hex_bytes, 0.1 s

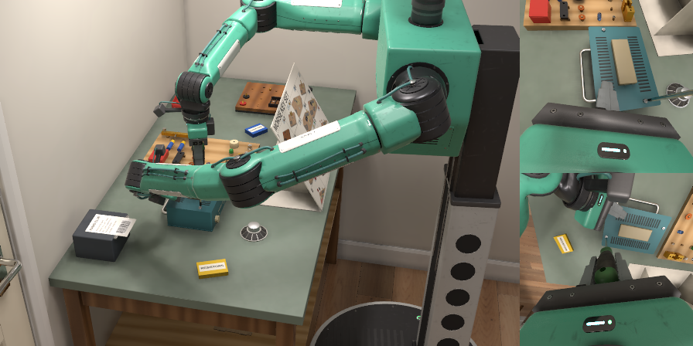R -161 1017 1601, 0 100 0, -14 0 99, 33. L -230 1164 1646, 33 70 63, 89 0 -46, 0. Base. Camera 1245, 0 55 83, 100 0 0

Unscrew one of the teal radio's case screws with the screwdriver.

7FF7FB80280280AACFCA3800800800800800800FEE800800800
